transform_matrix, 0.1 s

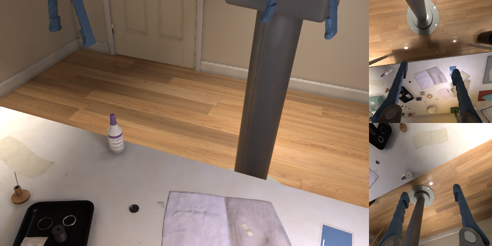R 560 -344 287, 0 0 -100, -10 -100 0, 124. L 385 157 366, 0 0 -100, 10 100 0, 124. Camera 1079 330 607, -68 -43 -59, -55 84 1
right matrix: 0.995 -0.097 0.000 0.560 -0.097 -0.995 0.000 -0.344 0.000 0.000 -1.000 0.287; gripper: 0.124
left matrix: -0.995 0.096 0.000 0.385 0.096 0.995 0.000 0.157 0.000 0.000 -1.000 0.366; gripper: 0.124

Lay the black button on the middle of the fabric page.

left gripper: 0.084
